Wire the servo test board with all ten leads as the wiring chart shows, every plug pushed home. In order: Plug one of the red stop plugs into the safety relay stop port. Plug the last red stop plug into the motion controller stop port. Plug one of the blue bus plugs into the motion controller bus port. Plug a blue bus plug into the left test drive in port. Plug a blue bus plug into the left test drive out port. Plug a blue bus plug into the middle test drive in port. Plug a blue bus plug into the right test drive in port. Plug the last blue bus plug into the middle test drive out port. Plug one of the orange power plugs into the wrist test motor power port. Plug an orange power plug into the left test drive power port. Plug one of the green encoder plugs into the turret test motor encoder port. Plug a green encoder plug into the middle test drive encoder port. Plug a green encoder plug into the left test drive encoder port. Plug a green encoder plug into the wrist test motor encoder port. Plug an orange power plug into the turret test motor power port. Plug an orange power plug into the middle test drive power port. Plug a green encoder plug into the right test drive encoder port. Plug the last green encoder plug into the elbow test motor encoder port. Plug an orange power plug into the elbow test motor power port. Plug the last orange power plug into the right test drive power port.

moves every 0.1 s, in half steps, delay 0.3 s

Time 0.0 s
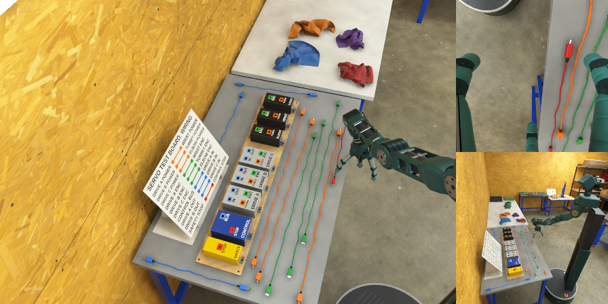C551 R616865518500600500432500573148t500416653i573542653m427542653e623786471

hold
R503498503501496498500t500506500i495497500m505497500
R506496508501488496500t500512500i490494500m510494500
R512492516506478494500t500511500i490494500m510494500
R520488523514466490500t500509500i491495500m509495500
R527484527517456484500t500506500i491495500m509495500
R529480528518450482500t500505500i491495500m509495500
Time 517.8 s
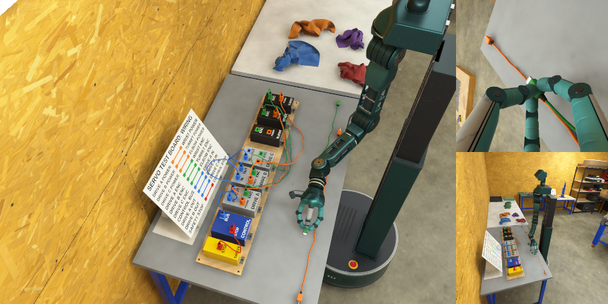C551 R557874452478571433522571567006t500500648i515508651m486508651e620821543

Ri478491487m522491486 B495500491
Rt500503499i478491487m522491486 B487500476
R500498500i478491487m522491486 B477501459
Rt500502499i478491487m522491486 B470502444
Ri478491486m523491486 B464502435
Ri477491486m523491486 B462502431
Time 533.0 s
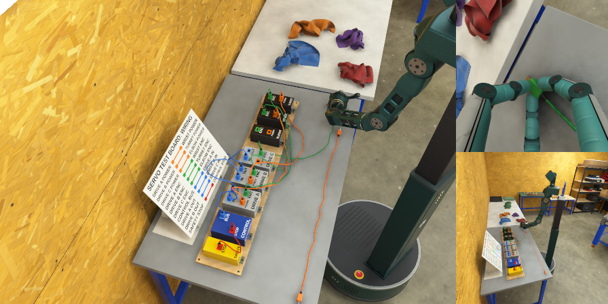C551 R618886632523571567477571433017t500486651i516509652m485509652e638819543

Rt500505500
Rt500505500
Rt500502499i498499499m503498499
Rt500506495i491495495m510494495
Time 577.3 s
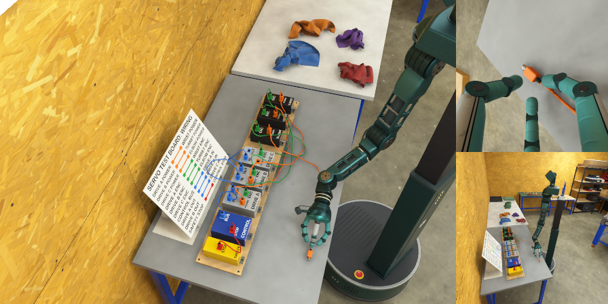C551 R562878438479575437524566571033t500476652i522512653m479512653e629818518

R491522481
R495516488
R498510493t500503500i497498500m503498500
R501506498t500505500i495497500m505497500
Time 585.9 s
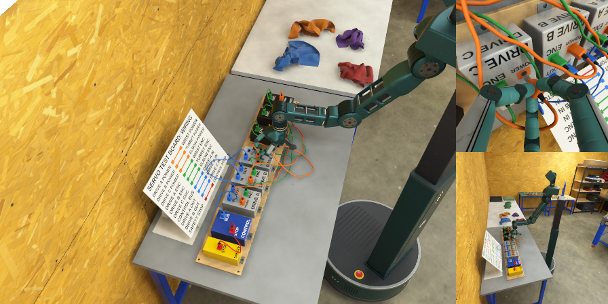C551 R516862533446580472430439462008t500495648i514508651m486508651e600805536

R500508500
hold
R500504500
hold
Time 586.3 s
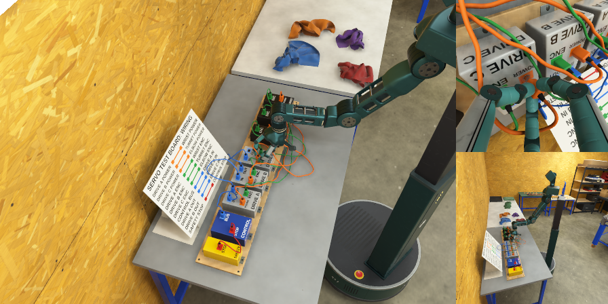C551 R516864533447580472430440462008t500496647i514508651m486508651e599804536

hold
hold
R500506500501500498500t500523482i460477462m540477463
R498510499501500496500t500525481i459476460m541477461
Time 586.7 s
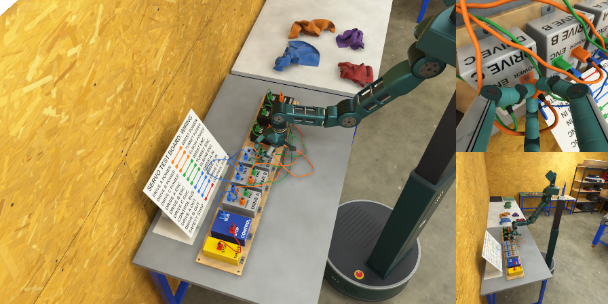C551 R516865533447580472430440462008t500496647i514508651m486508651e600804536

R498514499t500525480i459476459
R496518499m541476460
R496522499501500498500
R494524498
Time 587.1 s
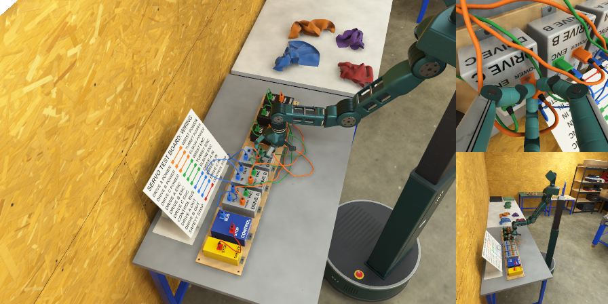C551 R516865533448581472429441462007t500497647i513508651m486508651e599804536

R494526498
R494528498
hold
Rt500521484
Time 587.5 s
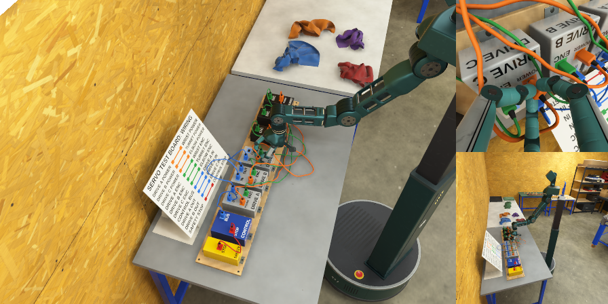C551 R516867533448581472429441462006t500498646i513508651m486508651e598803536

hold
hold
R496508499t500517486i462478465m538478466
R500500500t500502497i477487484m523487484
R502500501t500484505i499499498m502499498
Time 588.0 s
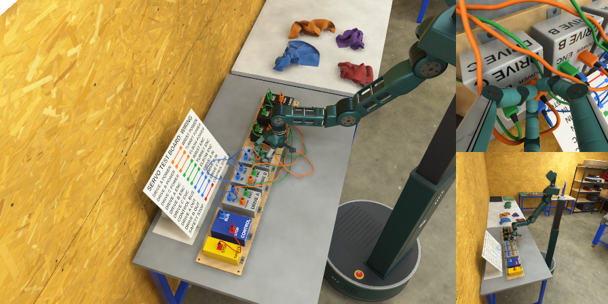C551 R516868533448581472429441462005t500499645i513508651m486508651e598803536

Rt500477507i508504501m493504501
Rt500476508i508505502m492504502
R502498501t500488504i508505502m493504502
R504498501t500489504i503502501m496502501
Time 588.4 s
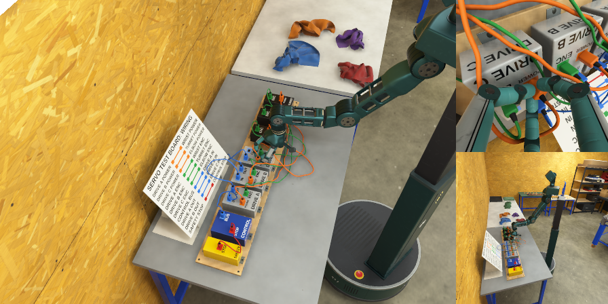C551 R516868533449581472428442462013t500491647i515509651m485509651e599804536

R505494504t500490503
R510482507t500489503i499499500
R514470508t500491503
R516464509t500497501
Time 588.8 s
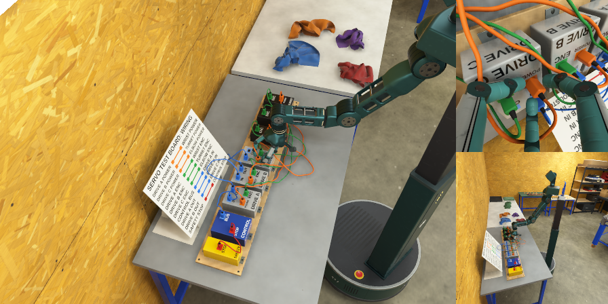C551 R516867533448581472429441462031t500480651i522513653m478513653e599804536

R514462508t500504499m501500500
R513472506t500505499
R507482504t500504499
hold
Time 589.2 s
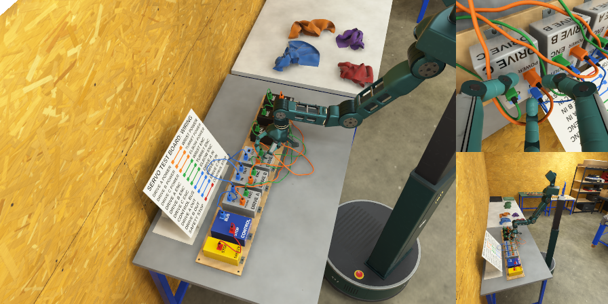C551 R519860535448581472428442462037t500470654i521512653m477513653e602806536

hold
hold
hold
R507492496499498502500
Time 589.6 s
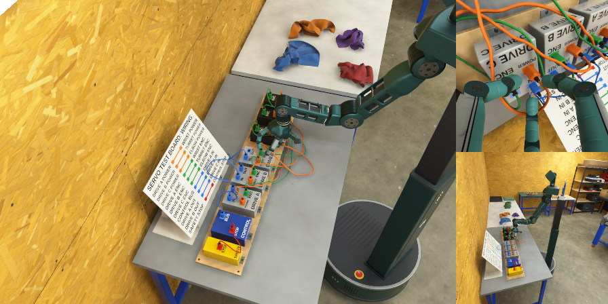C551 R521857536449581472428442462033t500475653i521512653m478513653e603807537

R515484492496496505500
R527474487494494513500
R539462483492492519500
R555452479491488524500
R566444476487486528500
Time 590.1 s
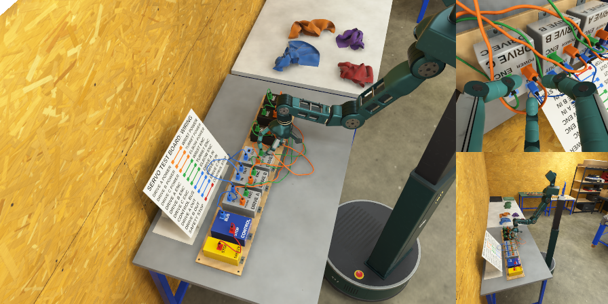C551 R522855535448580471430440461033t500475653i521512653m478513653e605808536

R577440475487486529500
R582438477488486532500
R587438476488486532500
R585438476489488530500
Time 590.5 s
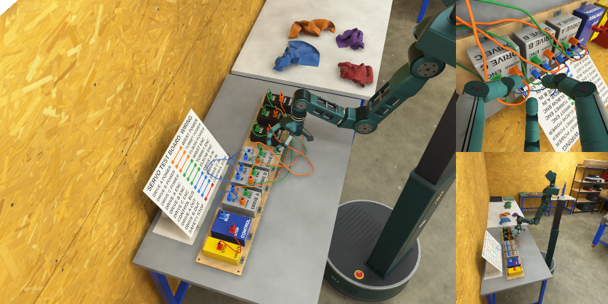C551 R532845531438568461444427461033t500475653i521512653m478513653e619815536

R578442478492490527500
R567450481493492523500
R548464485495494517500
R530478490496496511500
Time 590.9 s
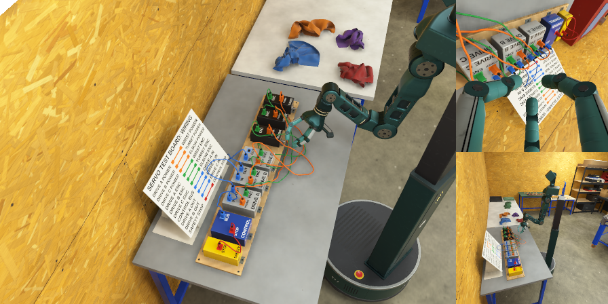C551 R550831526429550451465414464033t500475653i521512653m478513653e640821533

R514490496
hold
hold
hold
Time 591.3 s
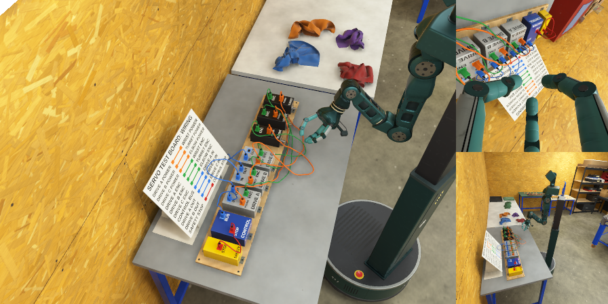C551 R561823523425539446478409465033t500475653i521512653m478513653e652821530

hold
hold
hold
hold
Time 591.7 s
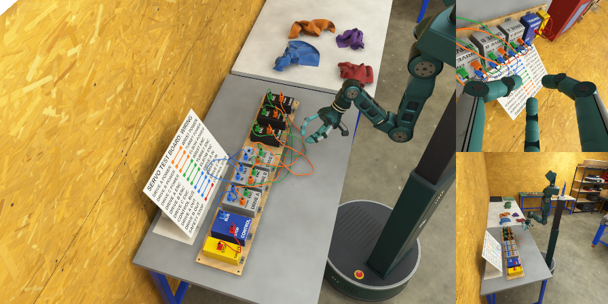C551 R562822522425538446479409466033t500475653i521512653m478513653e653821529

hold
hold
hold
hold
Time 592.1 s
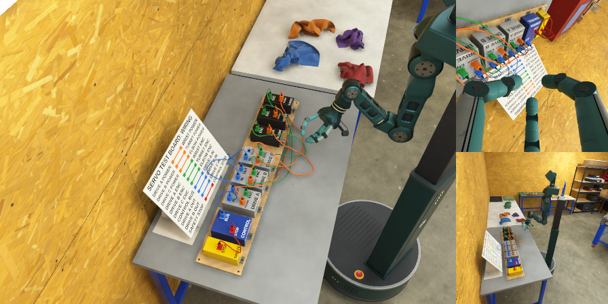C551 R562822522425538446479409466033t500475653i521512653m478512653e653821529

hold
hold
hold
hold
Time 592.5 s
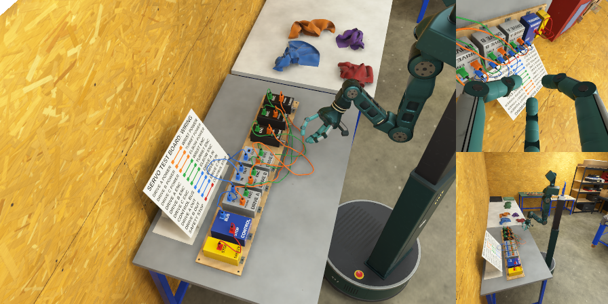C551 R562822522425538446479409466033t500475653i521512653m478512653e653821529

done
